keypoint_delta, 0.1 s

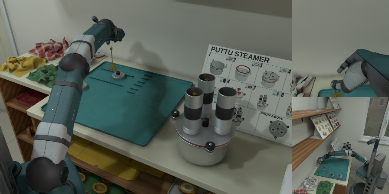R -181 620 1434, -41 75 52, 79 0 61, 14, tips 15 27 124, 15 67 126, 7 43 74. Base. Camera 781, -1 56 83, 100 2 0

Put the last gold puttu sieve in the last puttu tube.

R496504507494498500501497505t500500500i500500500m500500500 B500500500
